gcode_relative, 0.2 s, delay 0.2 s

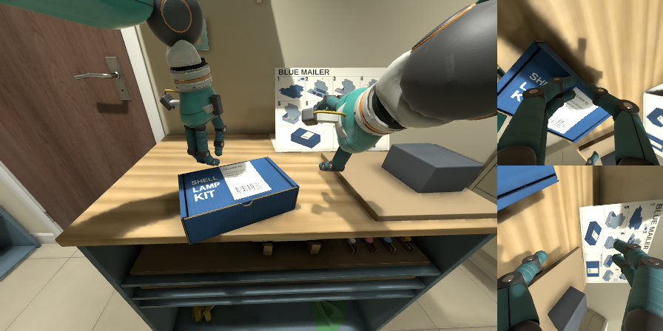R 527 -161 143, 83 -2 -56, 56 -2 83, 100, tips 0 -60 145, 12 57 147, -12 57 147. L 531 76 102, 19 -8 -98, 90 -37 21, 13, tips 0 16 146, 12 -14 147, -12 -14 147. Base. Head 0 31. Camera 198 0 276, 85 0 -52, 0 -100 0

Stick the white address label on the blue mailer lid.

T1 G91 G1 X0.0 Y0.0 Z0.0 A0.0 B0.0 C0.0 S100.4
T2 G91 G1 X-2.6 Y1.2 Z-2.2 A0.4 B-0.5 C-1.3 S12.9
